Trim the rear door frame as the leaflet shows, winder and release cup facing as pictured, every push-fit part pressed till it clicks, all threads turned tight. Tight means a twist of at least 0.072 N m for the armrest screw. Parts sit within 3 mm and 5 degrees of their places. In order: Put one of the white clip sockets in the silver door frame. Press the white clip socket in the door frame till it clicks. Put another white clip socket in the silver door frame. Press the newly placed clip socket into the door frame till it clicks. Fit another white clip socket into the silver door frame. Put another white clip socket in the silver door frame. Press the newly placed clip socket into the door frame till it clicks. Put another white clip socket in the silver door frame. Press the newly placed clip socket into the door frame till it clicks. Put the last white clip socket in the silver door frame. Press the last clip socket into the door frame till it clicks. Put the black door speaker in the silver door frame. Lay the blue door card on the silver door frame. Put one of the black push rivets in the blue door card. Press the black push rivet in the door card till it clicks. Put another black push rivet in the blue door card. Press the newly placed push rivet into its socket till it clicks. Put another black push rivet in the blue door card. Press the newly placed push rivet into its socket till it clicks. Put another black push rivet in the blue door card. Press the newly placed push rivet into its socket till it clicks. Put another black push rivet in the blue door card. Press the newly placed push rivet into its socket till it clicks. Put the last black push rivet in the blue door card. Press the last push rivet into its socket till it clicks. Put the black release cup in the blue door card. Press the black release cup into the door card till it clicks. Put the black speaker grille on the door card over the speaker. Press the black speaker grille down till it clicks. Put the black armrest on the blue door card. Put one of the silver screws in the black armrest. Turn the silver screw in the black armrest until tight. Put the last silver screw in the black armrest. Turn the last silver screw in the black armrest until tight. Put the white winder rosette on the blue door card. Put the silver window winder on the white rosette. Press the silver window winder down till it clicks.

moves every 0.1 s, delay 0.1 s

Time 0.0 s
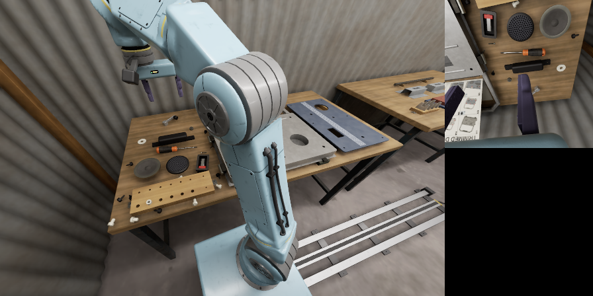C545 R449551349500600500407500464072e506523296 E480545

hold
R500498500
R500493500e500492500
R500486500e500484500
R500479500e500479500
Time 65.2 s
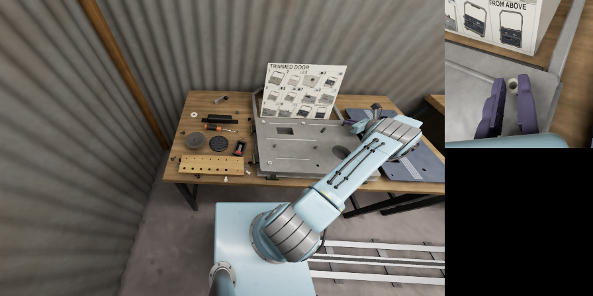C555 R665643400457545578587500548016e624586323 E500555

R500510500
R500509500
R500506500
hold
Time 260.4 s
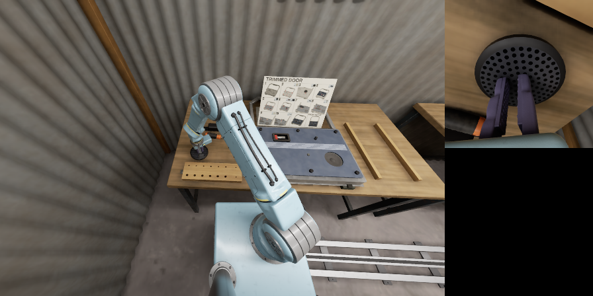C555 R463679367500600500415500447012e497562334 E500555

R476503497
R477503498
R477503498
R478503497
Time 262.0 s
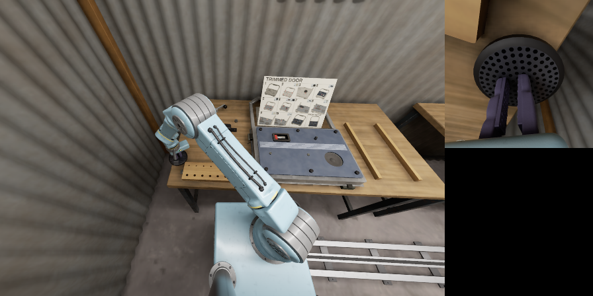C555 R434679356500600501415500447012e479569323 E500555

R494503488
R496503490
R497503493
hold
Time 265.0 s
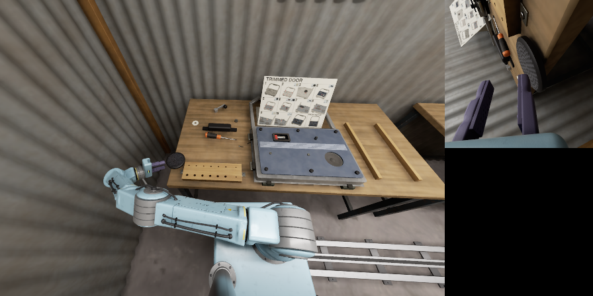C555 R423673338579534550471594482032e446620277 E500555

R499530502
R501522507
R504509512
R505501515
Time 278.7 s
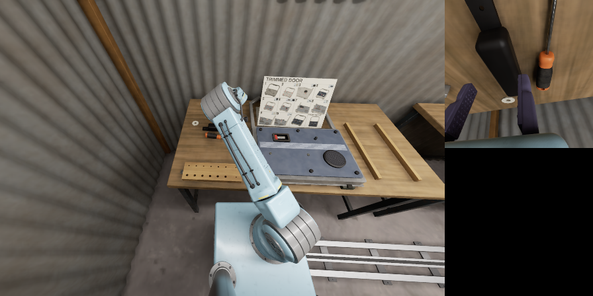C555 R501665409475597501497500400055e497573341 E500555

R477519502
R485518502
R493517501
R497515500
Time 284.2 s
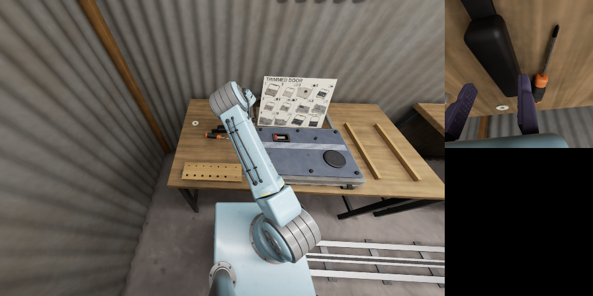C555 R510669407474597498509500400054e501576345 E500555

R494517500
R498515499
R500511500
R500507500
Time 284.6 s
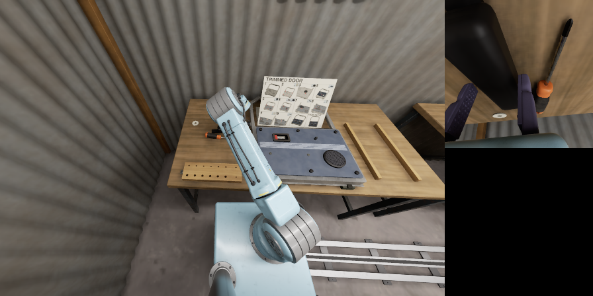C555 R508676407474597498509500400054e500579346 E500555

hold
hold
R500500500500500500460
R500500500500500500460
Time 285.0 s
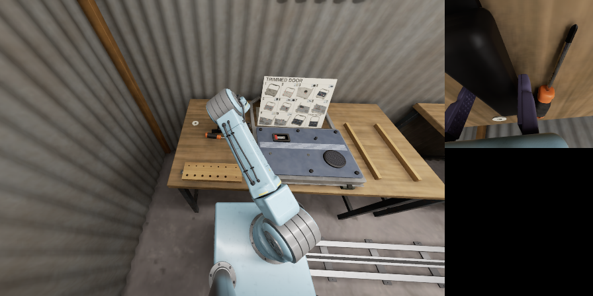C555 R508678407474597498509500400054e500580346 E500555

R500500500500500500460
R500500500500500500460
R500500500500500500490
R500500500500500500490
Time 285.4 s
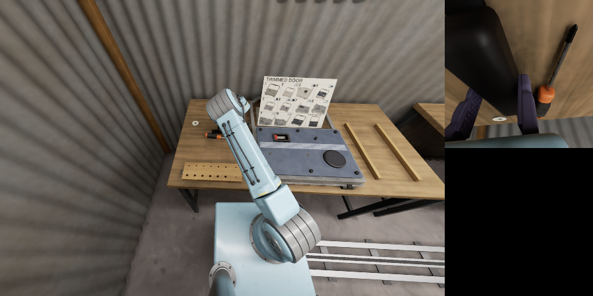C555 R508678407474597498509500400044e500580346 E500555

R500500500500500500490
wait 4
R500490500
R501478499
R507463496e501476490
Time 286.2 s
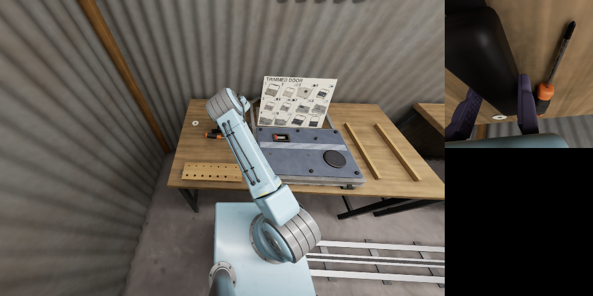C555 R508673407474597498509500400043e500577345 E500555

R514454491
R524448483500501500500
R532448476
R538449473499501500500
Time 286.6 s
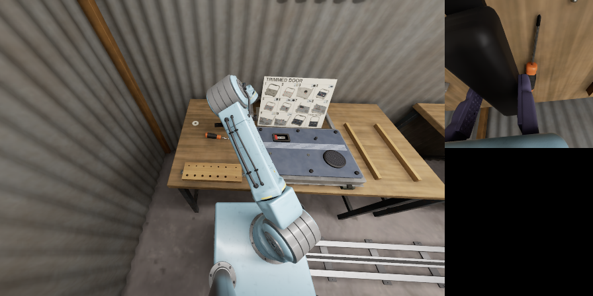C555 R516655402474597499507501400043e502566340 E500555

R540457472499501500500
R544468469500502500500
R549478465
R553489462499502500500e520482491
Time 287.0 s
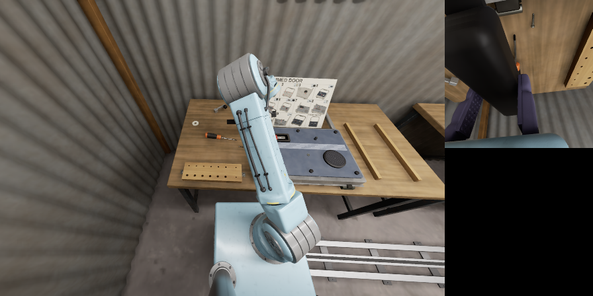C555 R537637387474597499505501400043e513546329 E500555

R555497461499502500500e521488496
R556501459500502500500e525490499
R555503460500502500500e527493502
R554507462500502500500e528498506
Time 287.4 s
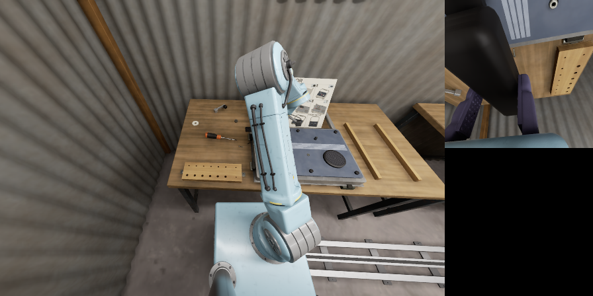C555 R559637372474597500502500400043e520542328 E500555

R550511465500502500500
R546517467
R541521470500501500500
R530525478
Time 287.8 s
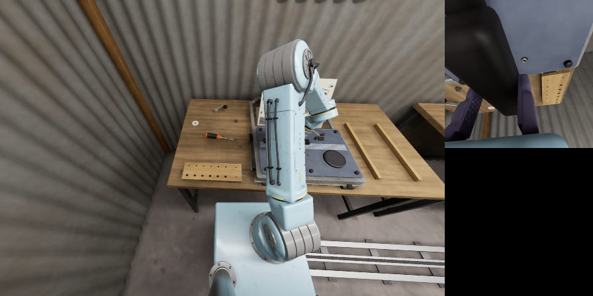C555 R580643358474596500500500400043e533542333 E500555

R518526487500501499500
R508523495
R503518498
R500510499
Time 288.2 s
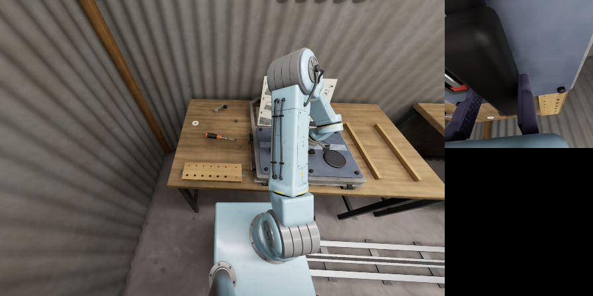C555 R588654353474597500499500400043e542550341 E500555

hold
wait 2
R500500500
R501501499500500501500
R501503497
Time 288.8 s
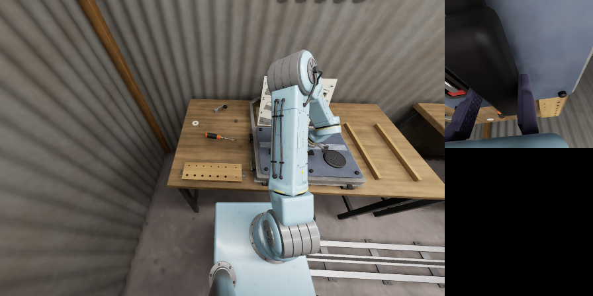C555 R588655353474597501499500400043e542550341 E500555

R502503497
R501504498
R500506500
R500506500
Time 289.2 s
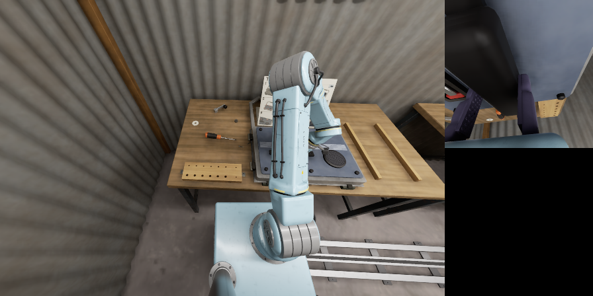C555 R588657352474596500499500400043e544552343 E500555

R500505500
hold
hold
R500503500
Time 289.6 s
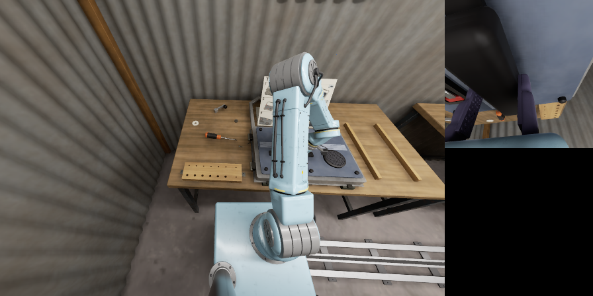C555 R588658352474597501499501400043e544552343 E500555

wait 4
R499503499
hold
R500503500
hold
hold
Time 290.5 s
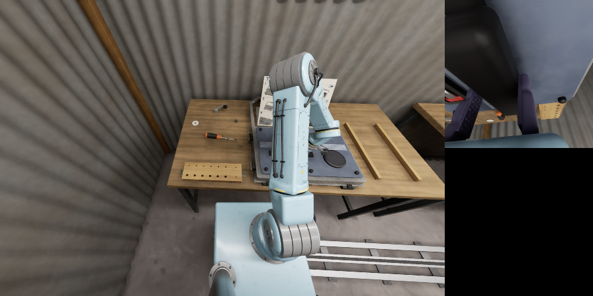C555 R588658352474597501499501400043e544552343 E500555

R501503500
R502503500
R501503501
R499503501
R498503500e497505504
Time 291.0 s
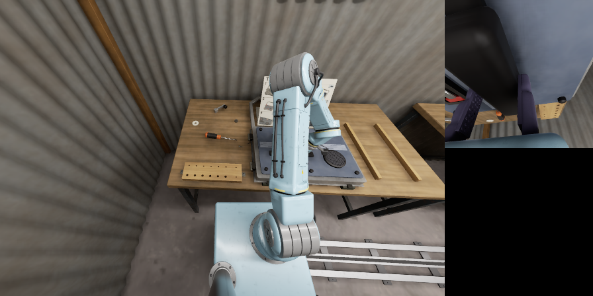C555 R589658352474597501499501400043e544552343 E500555

R497503499e497504503
R498503499
R499503500
R500503500
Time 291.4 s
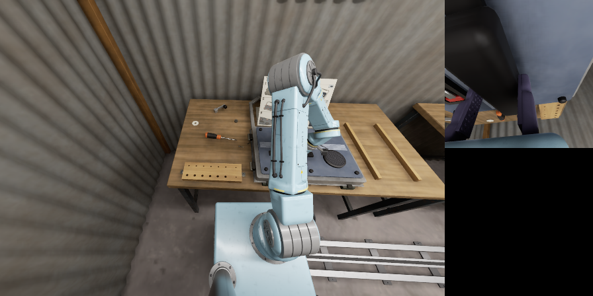C555 R588658352474597501498501400043e544553343 E500555

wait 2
R500502500
R499501500
R499499501
R497498502
R497498503
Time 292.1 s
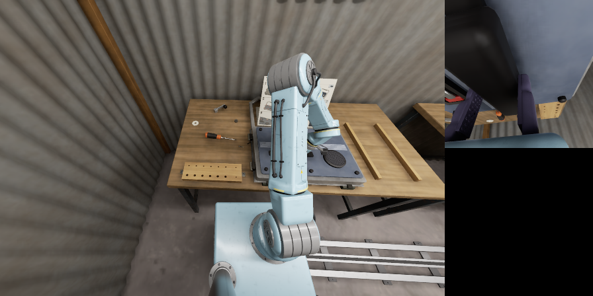C555 R588658352474596500499500400043e543553343 E500555

R498499503
R499501502
R499504500
R500505500
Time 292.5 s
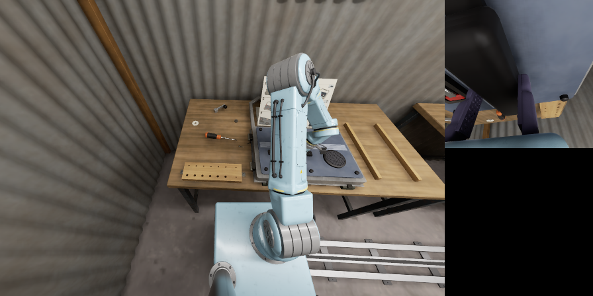C555 R587658353474597500499500400043e543553343 E500555

R500505500
hold
R500504500
hold
hold
R500504500499501501500
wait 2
R499504499
hold
R499504499499502501500
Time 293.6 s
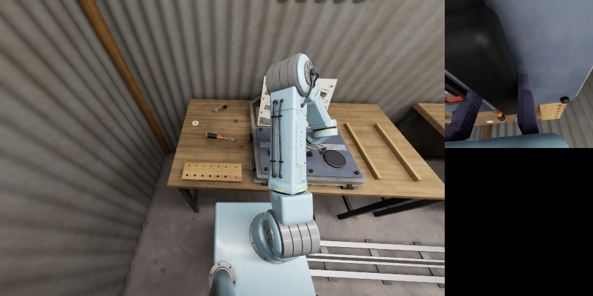C555 R587659353475597501499501400043e542553343 E500555

hold
hold
hold
hold
hold
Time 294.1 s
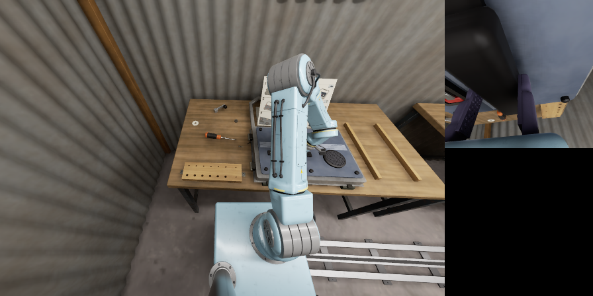C555 R587659353473596501498501400043e543553344 E500555

hold
R500502500500500500500
hold
hold
R500503500
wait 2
R500502500
R500502499499500500510
R500501499499500500503
R500500498500500500507
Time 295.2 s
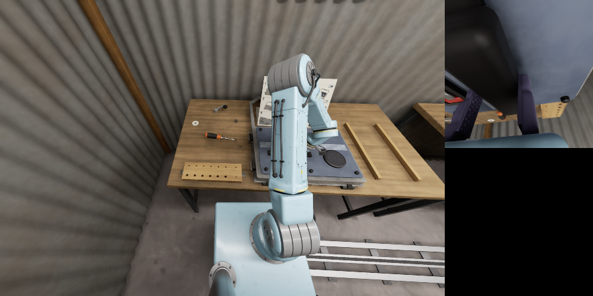C555 R587660353473596500498500400048e543554344 E500555

hold
R500499499
hold
hold
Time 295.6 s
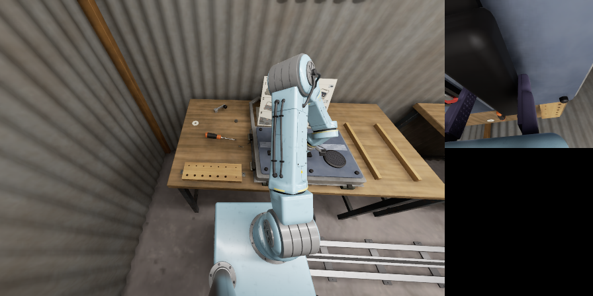C555 R587659352473596501498500400052e543553343 E500555

hold
R500491500
R499482500500499500500
R494475503500494500500
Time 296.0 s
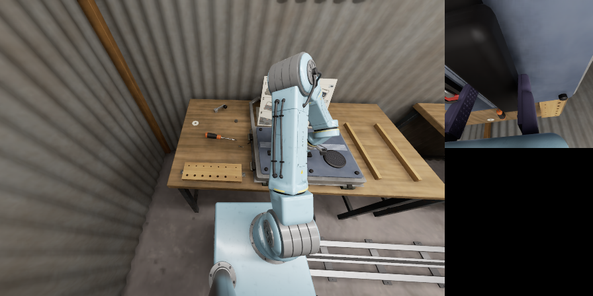C555 R587656352473596501498500400052e543550341 E500555

R486473507500486500500
R475478512500474500500
R466487515500464500500e470496493
R463493517499459501500
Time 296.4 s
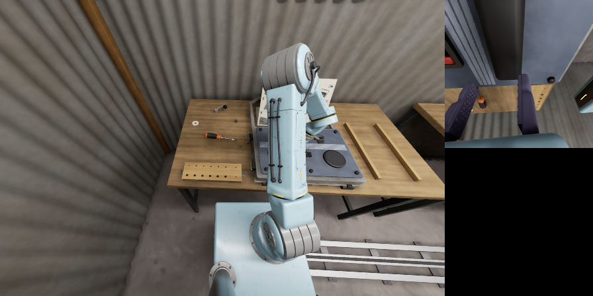C555 R576647356474596491534500406052e533545335 E500555

R465494516499458501482
R470496514500459500500
R472497514500459500466
R475499513500459501500
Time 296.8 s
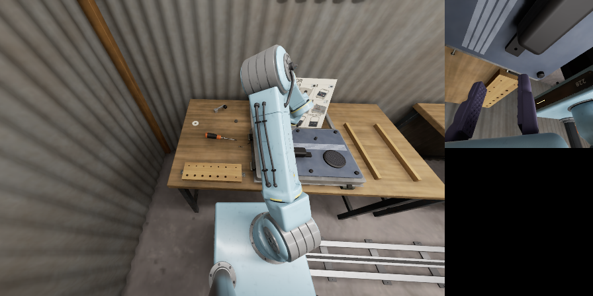C555 R562645363485596477583500445028e522545333 E500555

R477500512500458501488
R477500512500458500500
R478500512500460500500
R478501512500459500500
